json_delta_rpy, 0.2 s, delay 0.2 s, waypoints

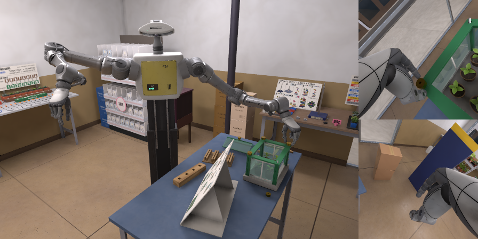R 521 -453 440, 0 0 -100, 98 -21 0, 21, tips 14 24 134, 17 77 136, 7 47 80, -11 43 71. L 402 744 188, -1 -1 -100, -91 -42 1, 18, tips 15 -27 134, 16 -75 136, 7 -46 79, -11 -43 71. Base. Camera 1613 0 851, -93 7 -37, 9 100 -2

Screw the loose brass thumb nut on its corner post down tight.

{"right": {"position": {"x": 0.3, "y": 0.3, "z": 0.0}, "rotation": {"roll": 0.3, "pitch": 0.1, "yaw": -0.7}, "grip": 0.20, "thumb": {"thumb_x": -0.4, "thumb_y": -0.3, "thumb_z": 0.1}, "index": {"index_x": -0.2, "index_y": 1.3, "index_z": 0.0}, "middle": {"middle_x": -0.1, "middle_y": 0.1, "middle_z": -0.1}, "ring": {"ring_x": 0.0, "ring_y": 0.0, "ring_z": 0.1}}, "left": {"position": {"x": 1.6, "y": -0.5, "z": -1.4}, "rotation": {"roll": 0.6, "pitch": -0.3, "yaw": 24.7}, "thumb": {"thumb_x": 0.1, "thumb_y": 0.7, "thumb_z": 0.4}, "index": {"index_x": -0.1, "index_y": -0.2, "index_z": 0.0}, "middle": {"middle_x": -0.1, "middle_y": -0.3, "middle_z": 0.3}, "ring": {"ring_x": 0.0, "ring_y": 0.1, "ring_z": 0.0}}}
